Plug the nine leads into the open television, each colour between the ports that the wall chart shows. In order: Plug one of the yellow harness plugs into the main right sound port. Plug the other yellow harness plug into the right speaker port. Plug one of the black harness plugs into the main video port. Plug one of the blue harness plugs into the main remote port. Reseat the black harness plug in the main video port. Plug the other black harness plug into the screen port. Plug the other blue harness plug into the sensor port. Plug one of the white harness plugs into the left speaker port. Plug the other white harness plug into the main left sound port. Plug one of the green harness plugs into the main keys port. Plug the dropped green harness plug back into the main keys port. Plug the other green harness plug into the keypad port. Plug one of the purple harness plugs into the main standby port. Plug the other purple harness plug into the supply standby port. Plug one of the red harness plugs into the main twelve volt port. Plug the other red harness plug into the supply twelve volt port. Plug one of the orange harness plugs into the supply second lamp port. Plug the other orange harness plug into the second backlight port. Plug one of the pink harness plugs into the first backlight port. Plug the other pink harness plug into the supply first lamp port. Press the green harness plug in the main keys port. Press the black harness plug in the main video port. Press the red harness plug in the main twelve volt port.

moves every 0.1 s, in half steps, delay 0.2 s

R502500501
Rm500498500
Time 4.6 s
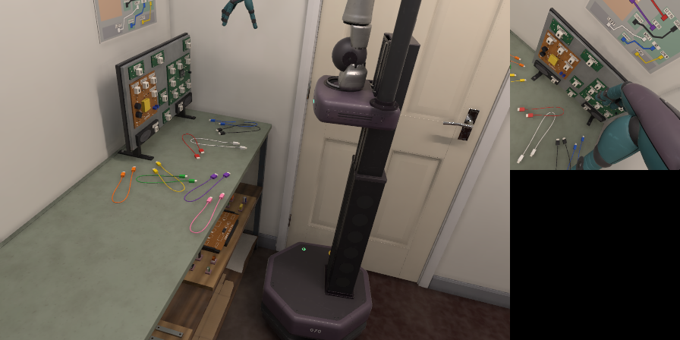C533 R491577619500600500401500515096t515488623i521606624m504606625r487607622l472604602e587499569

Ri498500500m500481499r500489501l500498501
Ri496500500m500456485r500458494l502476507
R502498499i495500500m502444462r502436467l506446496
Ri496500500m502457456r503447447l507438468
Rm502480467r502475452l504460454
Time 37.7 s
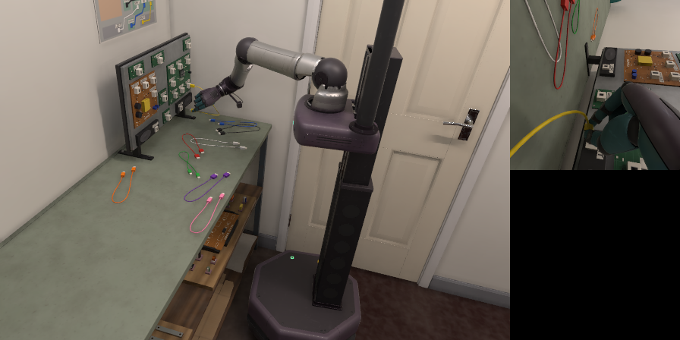C533 R439683659422561517468485406000t515537625i516555626m507545563r490543556l478542551e502601609

hold
hold
hold
R496498499506494500500
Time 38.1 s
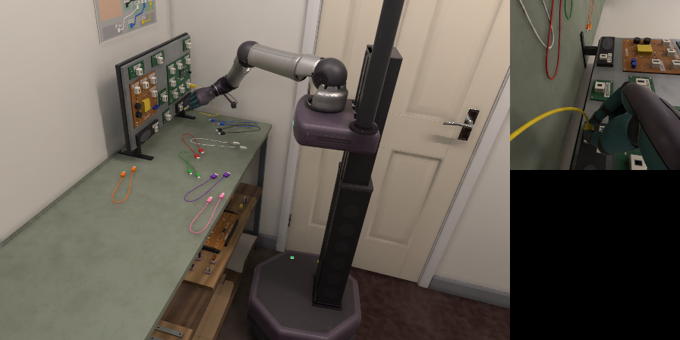C533 R435683659422560517467484407000t515537625i516555626m507545563r490543556l478542551e502602609

R490496501513490500500
R488496502
R490496501
R492498500
R494498502502498499500
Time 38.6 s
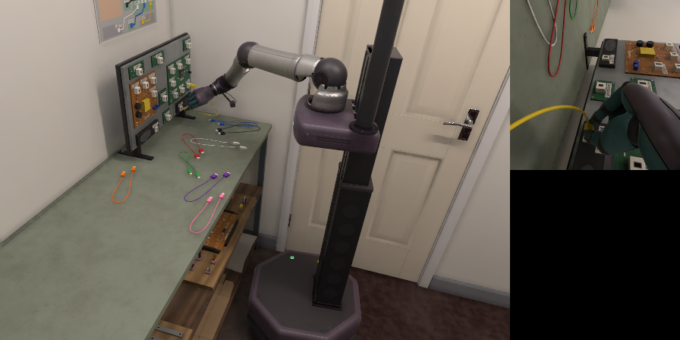C533 R434683660421559517471489405000t515537625i516555626m507545563r490543556l478542551e502603609

R492500502
R492498500504496499500
R489500499504496501500
R487498500504494501500
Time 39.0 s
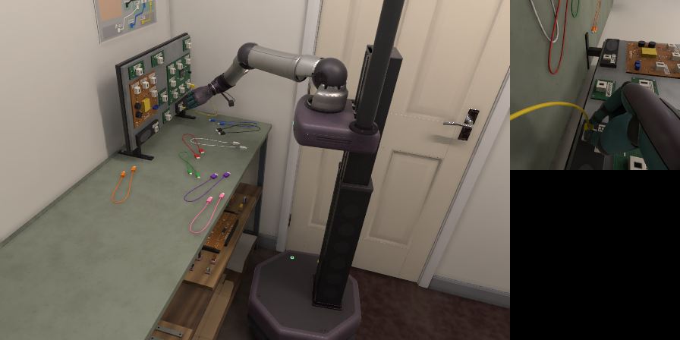C533 R432683660421559517472490405000t515537625i516555626m507545563r490543556l478542551e503605610

R485498500504494501500
R485498500
R485498500
hold
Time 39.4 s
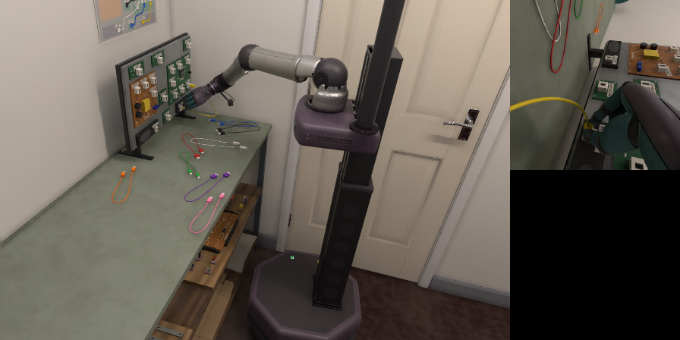C533 R432683661421559516474492404000t516537625i516555626m507545563r490543556l478542551e504606610

hold
hold
R490496501503496497500t500527488i506469485
R488496502505494494500
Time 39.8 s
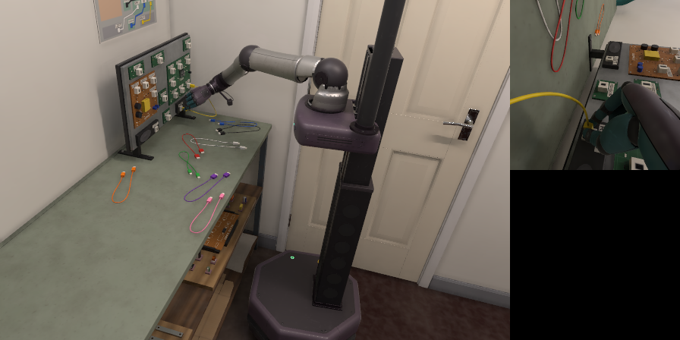C533 R431683661421560516475492403000t517537624i516555627m507545563r490543556l478542551e504607611

hold
R485496500503498497500
R487498500
R489498499
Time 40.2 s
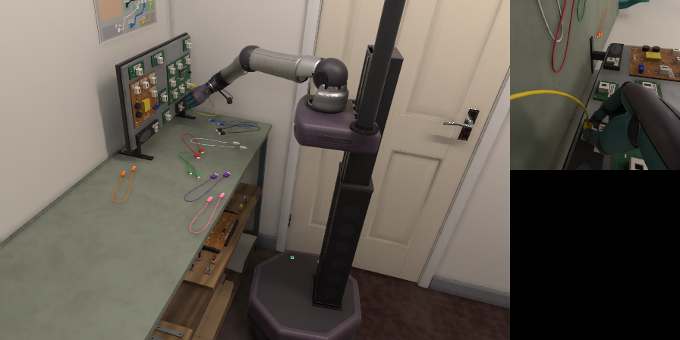C533 R431683661422561515477494403000t517537624i516555627m507545563r490543556l478542551e504607611

hold
R489498499
hold
R489498499
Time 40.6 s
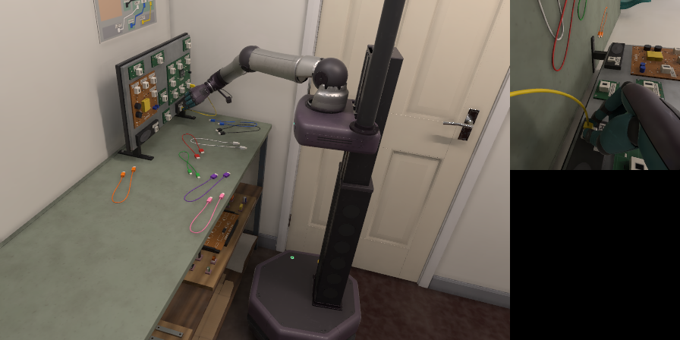C533 R430683661423562515477495403000t517537624i516555627m507545563r490543556l478542551e504607611

Rt499527488
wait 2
R496498499
R501498498
R503498497
Rt498520492i504475489
R499498498t500507498i502491497
R497496497t501499500i500501500
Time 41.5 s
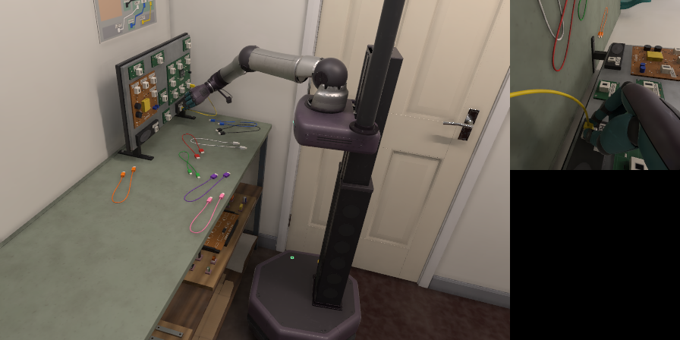C533 R430683661423562515477495403000t516537624i516556627m507545563r490543556l478542551e504607610

Rt501497500i499503500
Rt500495500i499505500
Rt499490499i498511498m500500502r500499502l500499504
R503498497t498491499i498509498m500499507r500498506l500499503
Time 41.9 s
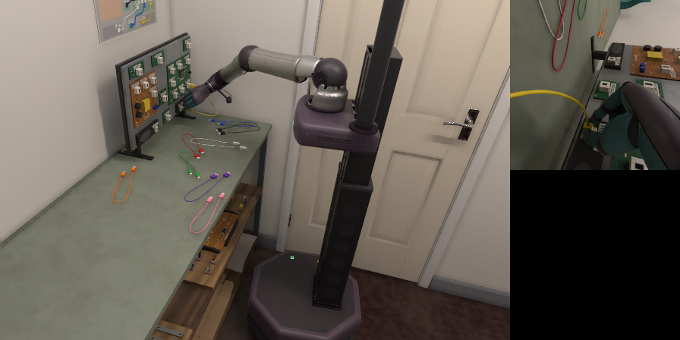C533 R430683661423562515477495403002t517534625i516558627m507545563r490543556l478542551e504607610

R510494497t498497500i499505499m500499505r500499505l501498506
R517488495r500499503l500500503
R531478493i500498500m500499504r500500502l500500503
R547468490r500500502l500500502
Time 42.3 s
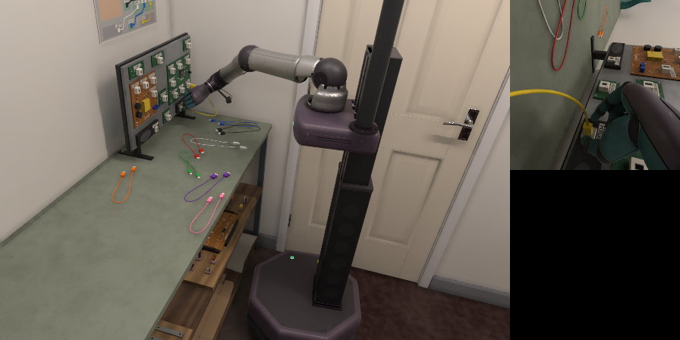C533 R430683661423562515477495403014t515526624i515567625m507544569r490541561l478540555e503606610

R559460487t500501500r500500502
R561458486m499500502r500500502
R547468488500498500500m499501502r500500502l501500501
Rr500500502
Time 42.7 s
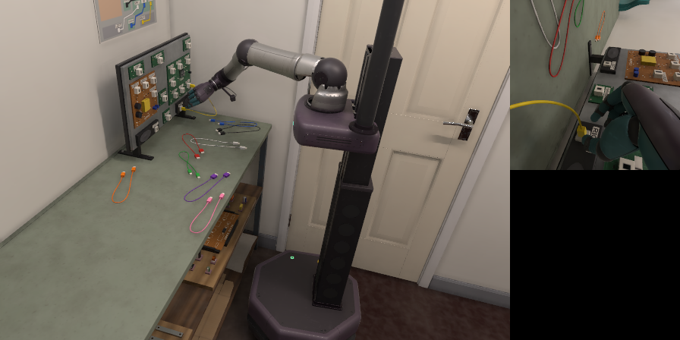C533 R438678660423561515477495403011t515528625i515565625m507542572r490541563l478540558e501597607

hold
Rr500499501l500499501
hold
hold
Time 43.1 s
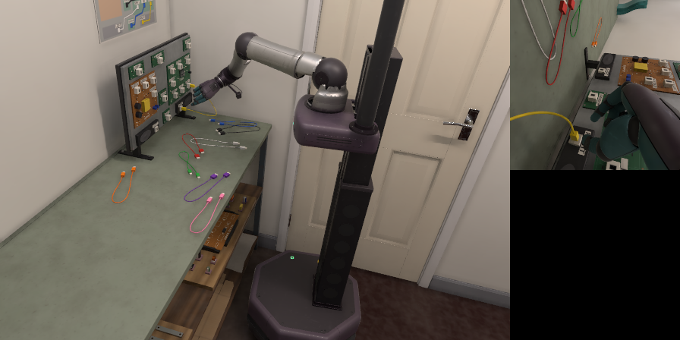C533 R442675659422561515478495403011t515528625i515565625m506543574r490540566l479539559e500594607

R519494488500504500500t500496500i500504500
R539490476498510501500
R555482454494522502500t500496500
R560478436492534500500
R560478428487542500500
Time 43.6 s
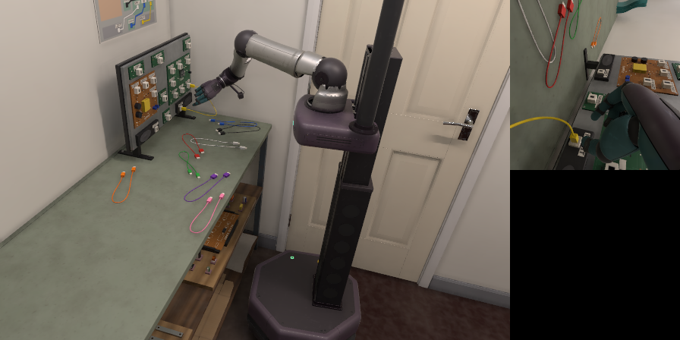C533 R446674656423561518473494404016t515525625i515569625m506543574r490540566l478539560e499589604

R555478425487546500500
R553482432485546498500
R548484438483546499500
R544488443481546499500e498448457
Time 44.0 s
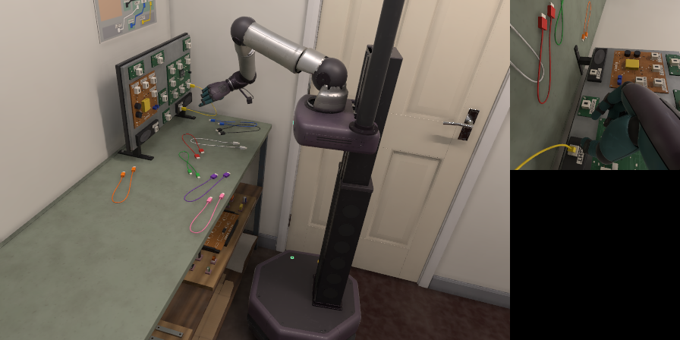C533 R455671645429563532451488414017t515524625i515569625m506543574r490540566l478539560e496576594

R539490449481546499500
R535492456479544500500
R532494461479544500500
R530496468479544500500
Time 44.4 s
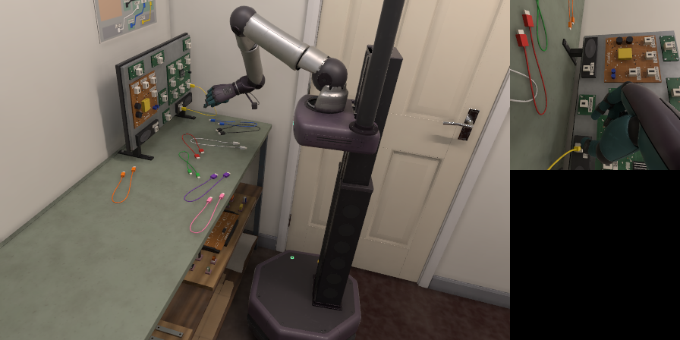C533 R462669637439567542430480431017t515524625i515569625m506543574r490540566l478539560e496567588

R527498473479544498500
R525500478477544499500
R522500483477544499500
R521504487475542499500
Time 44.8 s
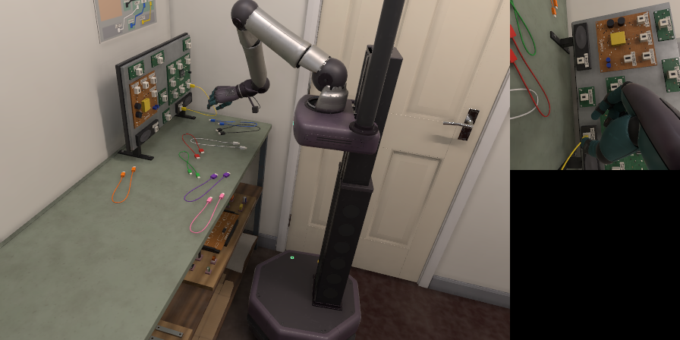C533 R467669633450573547416473453017t515524625i515569625m506543574r490540566l478539560e497561584

R519504492475542499500
R516508497475542499500
R513510502475542499500
R513512509475542499500
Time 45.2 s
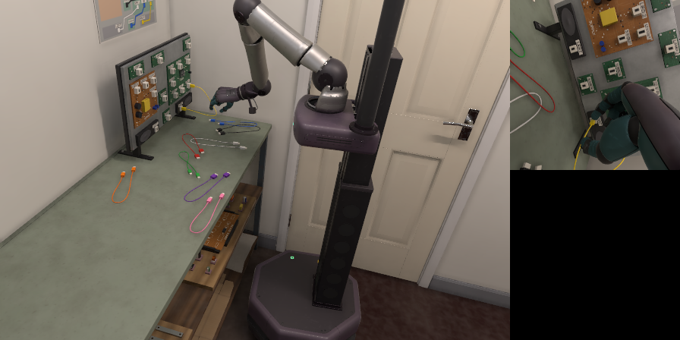C533 R470670631462580547408468479017t515524625i515569625m506543574r490540566l478539560e499557583

R512514513473542500500
R510514518473542500500
R507516523472542498500
R506520527472540498500
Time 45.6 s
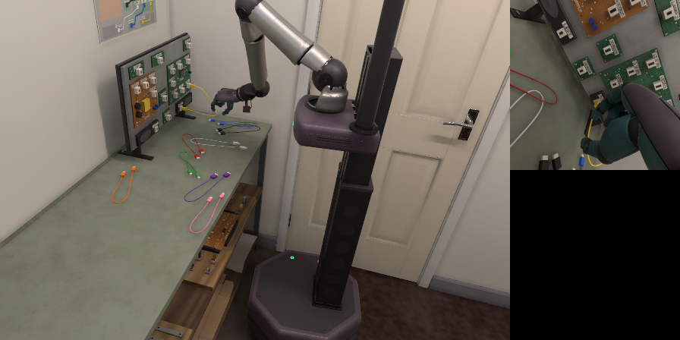C533 R472673633473586542406467506017t515524625i515569625m506543574r490540566l478539560e500555583

R505522532472540498500
R503524537472540498500
R502526541472540498500
R499528546472540496500
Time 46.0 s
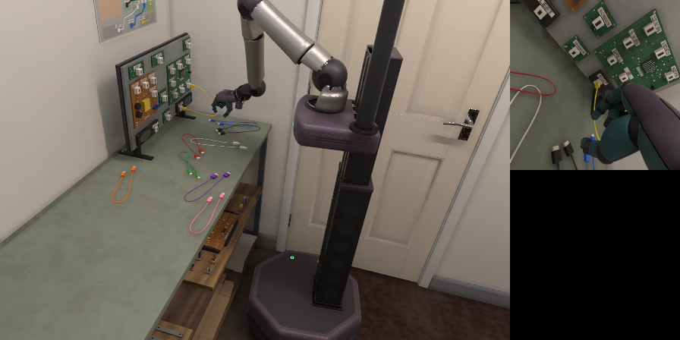C533 R473677637482593533410471532017t515524625i515569625m506543574r490540566l478539560e502554585

R500532550470540497500
R498534555470540497500
R497538561470540497500
R495540566472540496500
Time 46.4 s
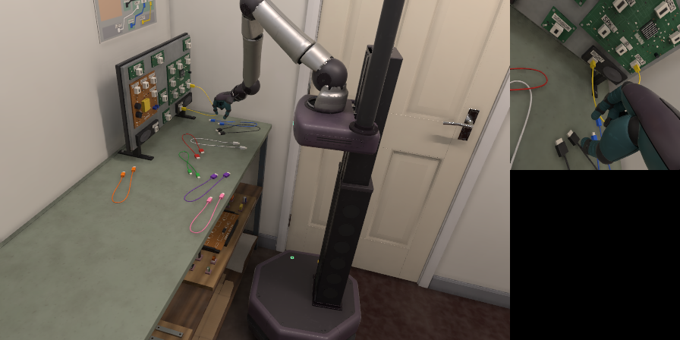C533 R473682645490597520419480555017t515524625i515569625m506543574r490540566l478539560e504555591

R495544568471538494500
R499546559475532495500
R504544547482524497500
R504532528489514499500
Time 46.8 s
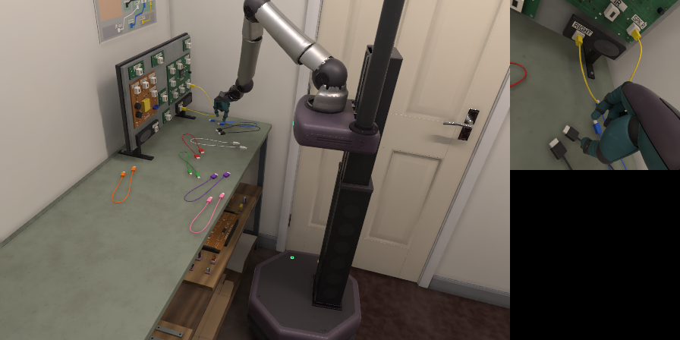C533 R472690655495600505432493573017t515524625i515569625m506543574r490540566l478539560e508560600

hold
hold
hold
hold
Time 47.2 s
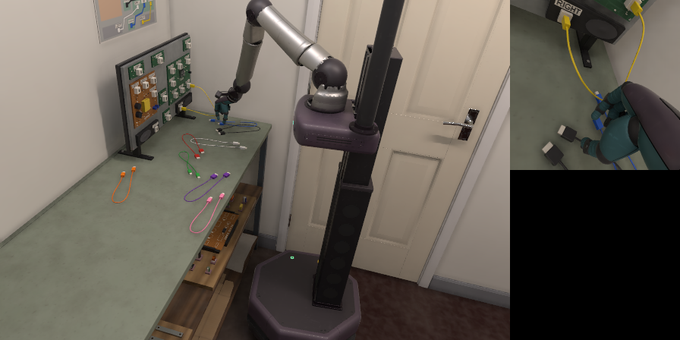C533 R473694658496600501437497578017t515524625i515569625m506543574r490540566l478539560e509563605

R502512493493500511500t500501500i500499500
R502528487485502519500
R503540482477502528500
R501542483476502530500
R500538487482502524500e553542566
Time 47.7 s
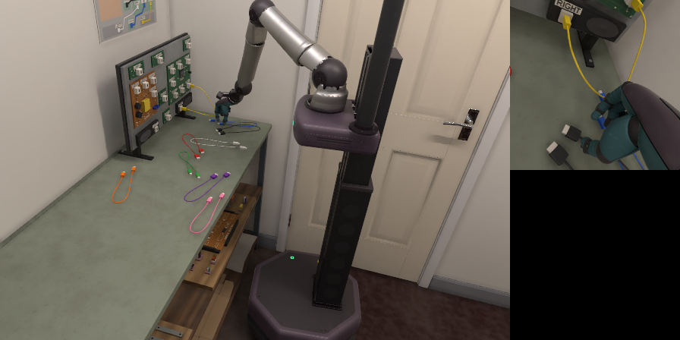C533 R472698657489599495438497578016t515525625i515568625m506543574r490540566l478539560e515566612

R502534491t500506500i500496500
R501524496
Rt500506500i500496500
Rt500505500i500496500
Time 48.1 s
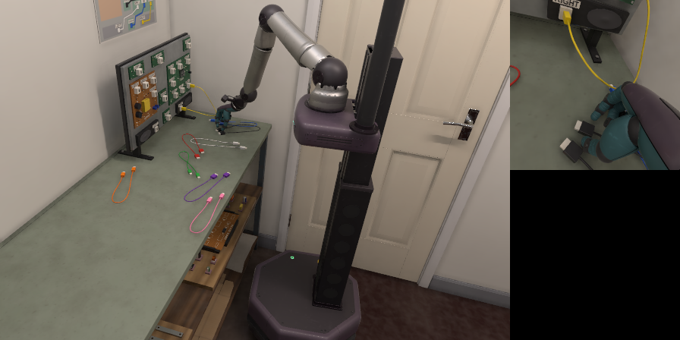C533 R472703655478597487439497579011t515529625i515566625m506543574r490540566l478539560e521572620

Rt500505500i500496500
R502504499t500506499i500496500
Rt500507499i500495500
Rt500504499i500499500
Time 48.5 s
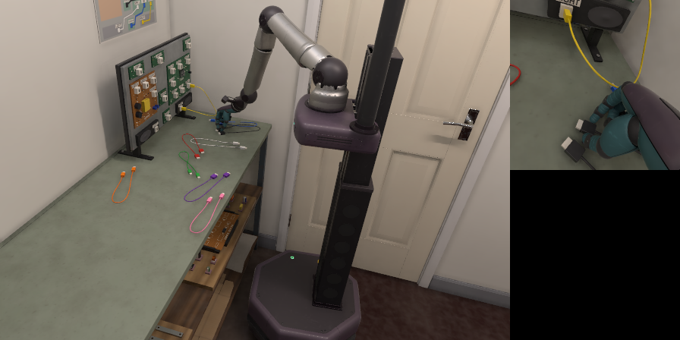C533 R472703655478597487439497579007t515531625i516562626m506543574r490540566l478539560e521572621

Rt500508498i501495498
Rt500512497i501491497m500500497r500500497l501501498
Rt501515495i502488496
Rm500500497r500500497l501501497
Rm500500497r500500497l501500497
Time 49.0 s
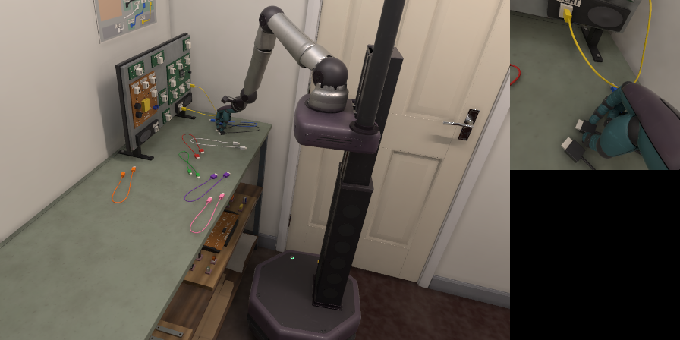C533 R472704655478597487439497579005t515532625i516560625m506544572r490540564l479539558e521572621

Rm500500497r500500497
Rm500500497r500500497l500500498
R502496499m500500497r500500497l500500498
R502484499
R509476489m500500497r500501497l500501498
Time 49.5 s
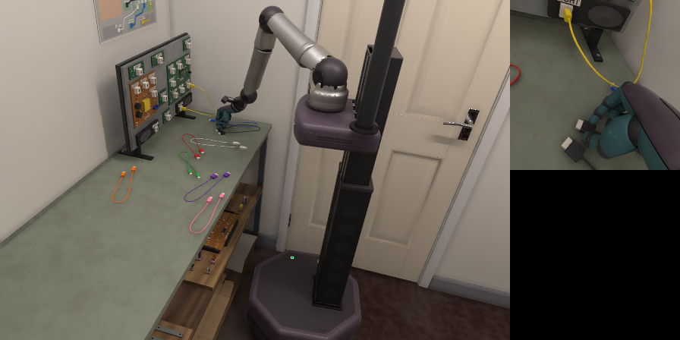C533 R472704655478597487439497579005t516532624i516560625m506544568r490540560l479540555e521572621

R525474472501500502500t501510498i501492498m500500497l500501498
R549482446499500502500t500507499i500496499
R569488423497500505500m500501499r499502500
R584496404495500506500i500494498m500500501l500500501
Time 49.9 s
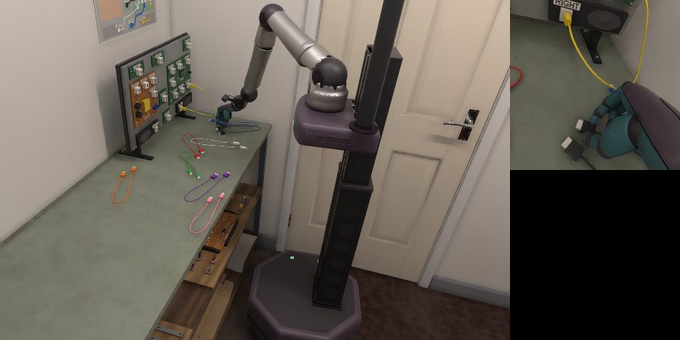C533 R474701653478597487439497579005t515533625i516561625m506544565r490541557l479541552e522568619

R590498396495500506500t501507498i501493498r500501501
R590502390495500506500t501508498i501492498
R583502387495500506500t501510497i501491497m500500499l500501499
R573504380495500506500t501511497i501489497m500501499r500501499
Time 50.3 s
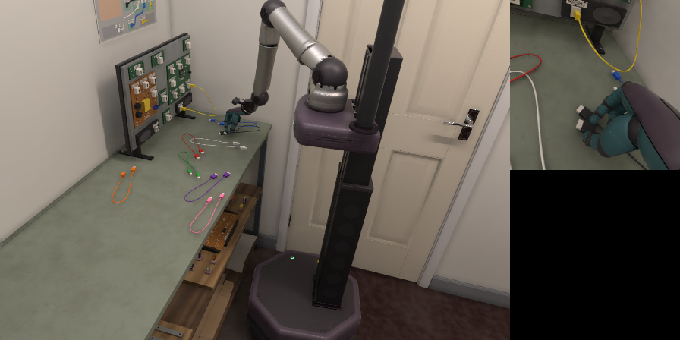C533 R486700638475596485439496579005t515533625i515562626m506544565r490542558l478541553e523565618

R558506374495500506500t501512496i502488496m500501498r499501498
R539506378t501513496i502487496l500500499
R514506392497498503500
R497510420t502511497i502489497
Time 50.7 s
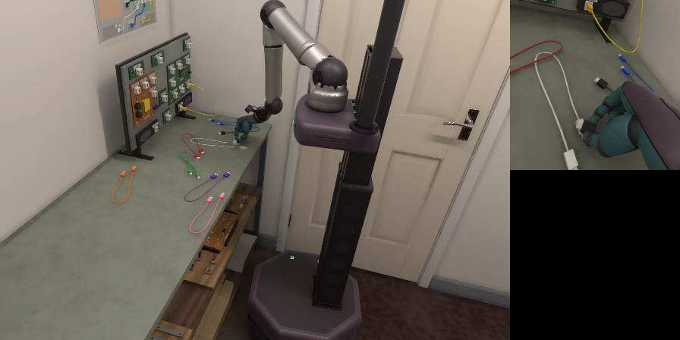C533 R497701619472595483439496579005t515533625i515561625m506545564r490543557l478542552e520569618

R495518454t501507498i501493498
R498522480t501504499i501497499
R500516494t499500500i500499500
Rt500498500i500502500
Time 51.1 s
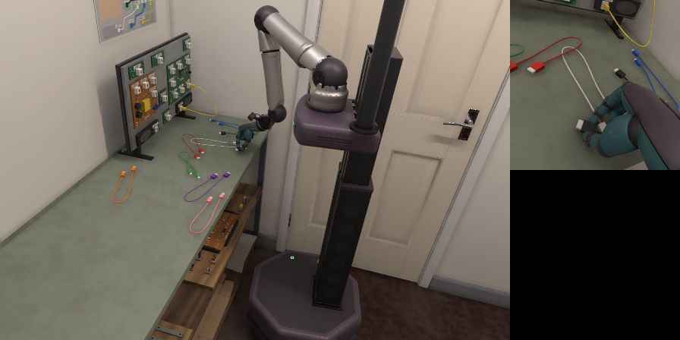C533 R497703606472594482439496579005t515533625i516562626m506545563r489543556l478541551e516574617

Rt499496500i499504500
Rt500490500i500508499m500500502r500499502l500500501
Rt500488500i500508499m500501504r500499504l500500503
Rt500488500i500504500m500500505l501499503
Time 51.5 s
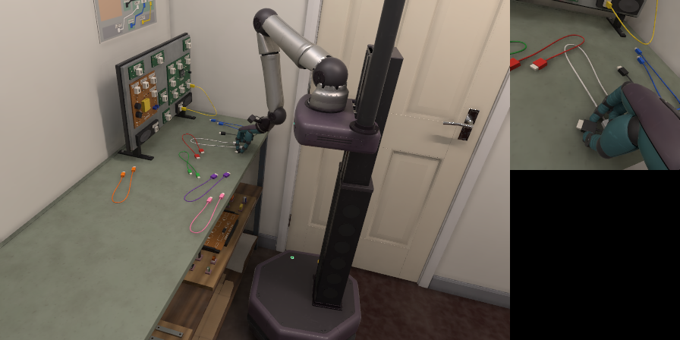C533 R497704606471594482439497579007t515533624i515565626m506545563r489543556l478541551e516574617

Rt499488500i499500500m500500506r500499506l501498505
Rt499490501m500499505l501499503
Rt498492501r500499505l500500503
Ri500499500m500500502l500500502
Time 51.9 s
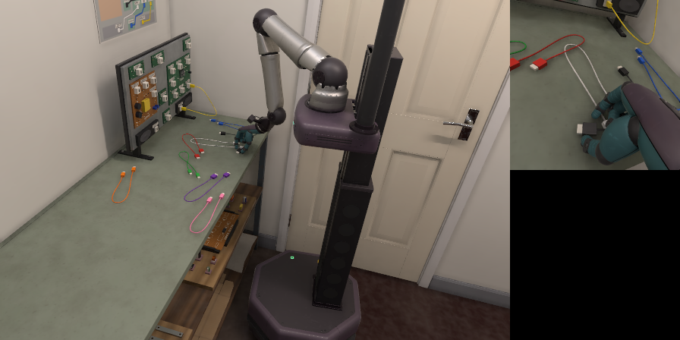C533 R497704606471594482439497579018t516525623i515571625m506545569r490541562l478540556e516574617

R503500497m500500502
Rt498494501
Rt497495502m500500502l501500501
hold
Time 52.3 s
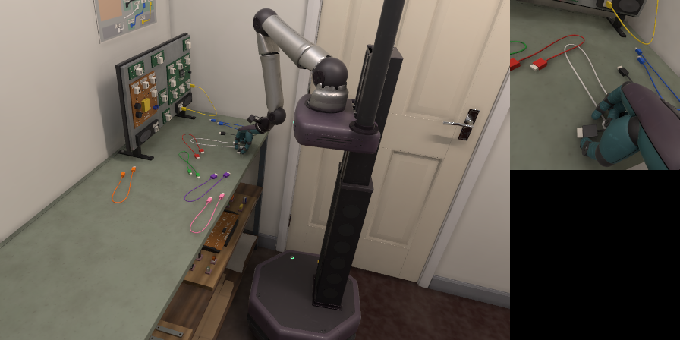C533 R497704606471594482439497579020t516522624i515570625m506544572r490540566l478540558e516574617

Rt497497501m500500501
Rt498497501l500499501
Rt498498500
R502502499
R502488499
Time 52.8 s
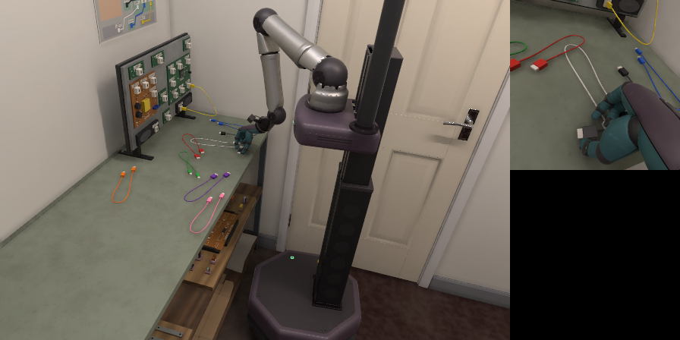C533 R497703606471594482439497579019t515522625i515570625m507544574r490540566l478539560e516574617

R502472499t497499500
R498456499503496503500t499501500
R494448500506488507500t501503500
R485442500511476509500
R477438501516466512500
